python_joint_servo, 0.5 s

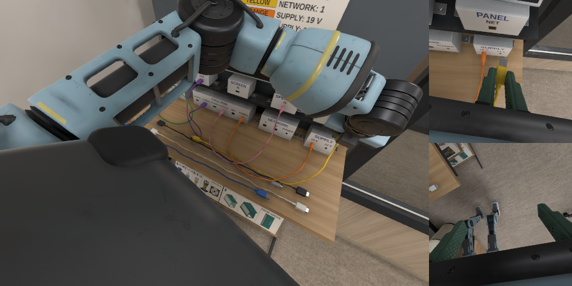R joints 152 56 -102 113 114 -98 56, 433 -276 307, 0 0 -100, 0 -100 0, 110. L joints 131 10 -111 83 69 -68 87, 644 29 163, 57 7 -82, 11 -99 -1, 15. Torso joints 395. Base. Head 44 50. Camera 173 54 514, 46 45 -77, 70 -71 0
right.servo_j([2.658, 0.981, -1.785, 1.969, 1.988, -1.712, 0.982])
right.gripper.move(0.110)
left.servo_j([2.292, 0.169, -1.940, 1.457, 1.211, -1.194, 1.527])
left.gripper.move(0.015)
torso.move(0.395)
base.move(0.000, 0.000, 0.000)
head.move(0.774, 0.873)

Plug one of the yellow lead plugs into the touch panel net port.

right.servo_j([2.656, 0.982, -1.786, 1.970, 1.988, -1.711, 0.982])
left.servo_j([2.218, 0.135, -1.966, 1.274, 1.193, -1.179, 1.536])
left.gripper.move(0.000)
head.move(0.772, 0.873)
